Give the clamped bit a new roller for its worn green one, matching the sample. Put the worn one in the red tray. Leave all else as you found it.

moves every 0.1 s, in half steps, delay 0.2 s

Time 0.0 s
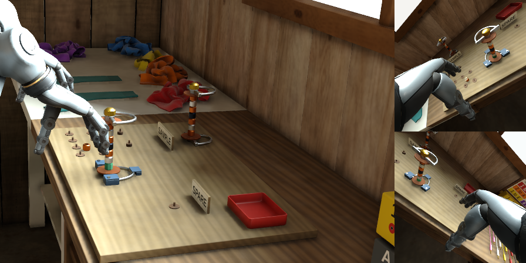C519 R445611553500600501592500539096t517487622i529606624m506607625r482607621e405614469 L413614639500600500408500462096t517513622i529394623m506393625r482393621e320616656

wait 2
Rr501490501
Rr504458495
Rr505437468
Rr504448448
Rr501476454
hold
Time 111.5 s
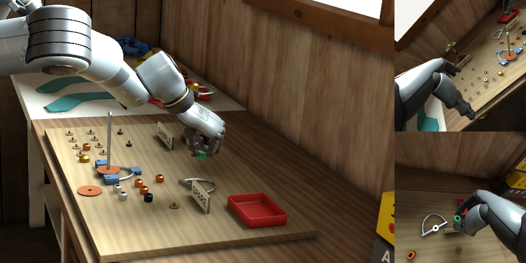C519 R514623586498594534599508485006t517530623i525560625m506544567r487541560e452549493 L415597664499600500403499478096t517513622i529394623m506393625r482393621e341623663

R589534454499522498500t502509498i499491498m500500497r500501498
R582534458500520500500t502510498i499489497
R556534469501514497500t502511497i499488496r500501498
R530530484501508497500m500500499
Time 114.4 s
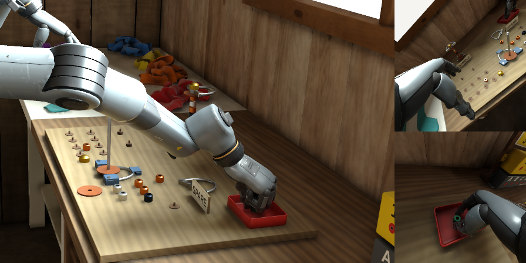C519 R541645573506594534593508463006t517530624i525560625m506545567r487541560e456565504 L415597664499600500403499478096t517513622i529394623m506393625r482393621e341623663

R500504500
R500506500
R500500500
hold
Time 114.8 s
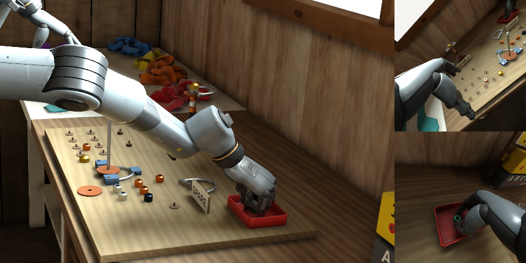C519 R541646573506594534593508463006t517530624i525560625m506545567r487541560e456566505 L415597664499600500403499478096t517513622i529394623m506393625r482393621e341623663

hold
hold
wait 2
R499498498t501503499i500497499
R500496500t500501500i500499500
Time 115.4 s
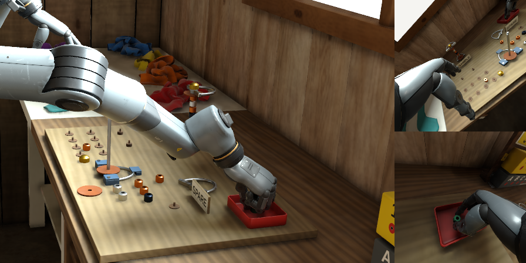C519 R541646573506594534593508463006t517530624i525560625m506545567r487541560e456566505 L415597664499600500403499478096t517513622i529394623m506393625r482393621e341623663

Rt500499500i500501500
Rt500498500i500502500
Rt500498500i500502500
R499496498t500497500i500503500
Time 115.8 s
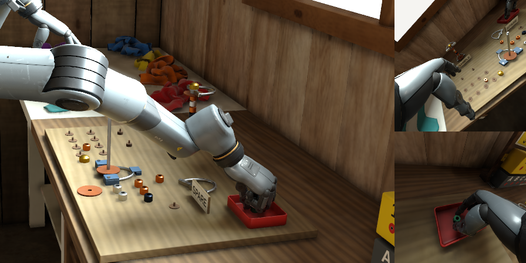C519 R541645573506594534593508463008t517529624i525561626m506545567r487541560e456565504 L415597664499600500403499478096t517513622i529394623m506393625r482393621e341623663

R498480501t500494500i501508500m500500503r500499503
R492462505t500496500i501507500m500499505r500499505
R468458525500494500500i500504500m500500505r500499505
R442464543500488500500m500500505r500500504
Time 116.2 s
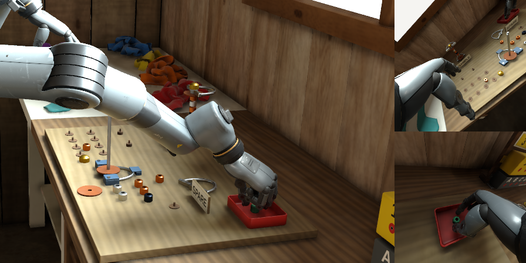C519 R541642574506594534593508463015t517524624i525567625m506544569r487541561e456565504 L415597664499600500403499478096t517513622i529394623m506393625r482393621e341623663

R424474560500484500500m500500503e496472493
R417482564500484500500e498474504
R417488564500484500500m500500501
R417488564500482500500
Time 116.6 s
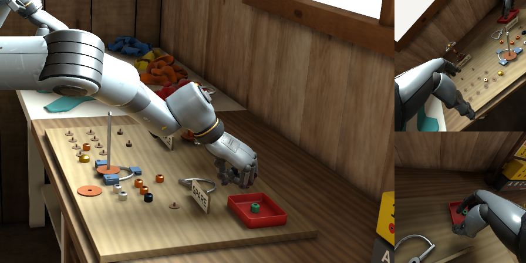C519 R528636583503594534596507472017t517523624i526570625m506544574r487540566e455559501 L415597664499600500403499478096t517513622i529394623m506393625r482393621e341623663

R417488564500482500500
R417488564501484502500e501488521
R416488565501484502500e501486528
R416486565500484500500e500488531
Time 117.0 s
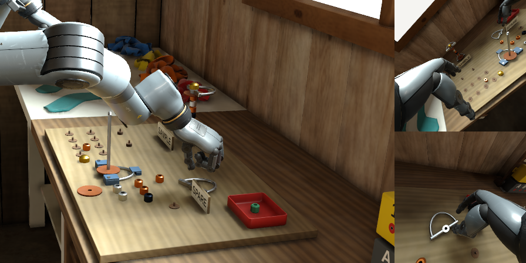C519 R510633597499594534598507484017t517523624i526570625m506544575r487540566e455556503 L415597664499600500403499478096t517513622i529394623m506393625r482393621e341623663

R417488564498482501500e500492531
R419488563501482502500e500494538
R417486564501484502500
R417486564500484500500
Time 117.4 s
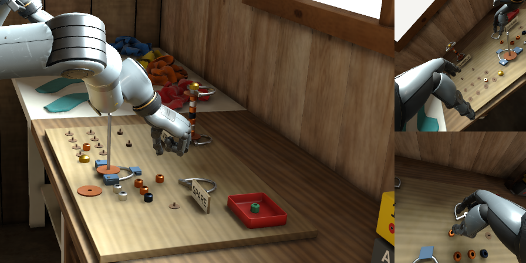C519 R491631611494594534600507496017t517523624i526570625m506544575r487540566e455554509 L415597664499600500403499478096t517513622i529394623m506393625r482393621e341623663

R417488564500484500500
R417488564500484500500e494494551
R417488564500484500500e491490553
R418486566500482500500e489494554
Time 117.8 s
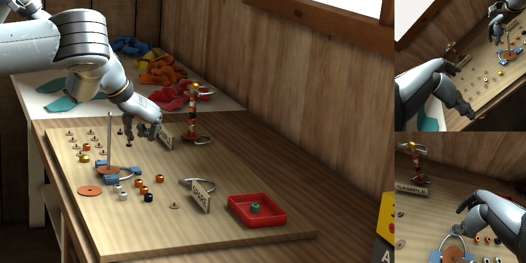C519 R473628625490594533599507508017t517523624i526570625m506544575r487540566e455553518 L415597664499600500403499478096t517513622i529394623m506393625r482393621e341623663

R417486564501482502500e487500555
R419490563501484502500e484500557
R419504563500482500500e482506558
R424520560500480500500e481516559
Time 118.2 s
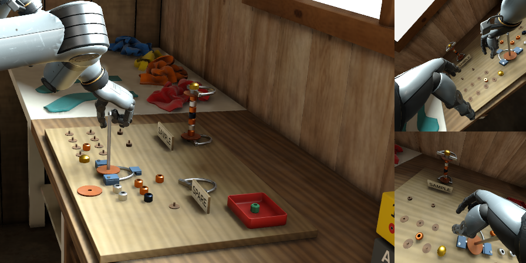C519 R454625639486594531597508521017t517523624i526570625m506544575r487540566e453552530 L415597664499600500403499478096t517513622i529394623m506393625r482393621e341623663

R439550546e484534553
R460572530e485544545
R481568514
R495548503
